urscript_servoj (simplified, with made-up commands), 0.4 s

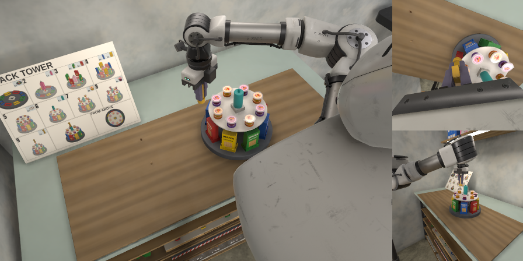R joints 53 110 -81 110 -69 91 29, 686 41 207, 0 0 -100, 49 -87 0, 12. Torso joints 602. Base. Camera 82 297 862, 58 -22 -78, -42 -91 -6
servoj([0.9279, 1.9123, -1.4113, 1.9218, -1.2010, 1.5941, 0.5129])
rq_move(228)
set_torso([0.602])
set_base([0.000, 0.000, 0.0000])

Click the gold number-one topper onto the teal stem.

servoj([1.1517, 1.9392, -1.2977, 1.9535, -1.1256, 1.6744, 0.7397])
rq_move(241)
set_torso([0.604])
set_base([0.000, 0.000, 0.0001])
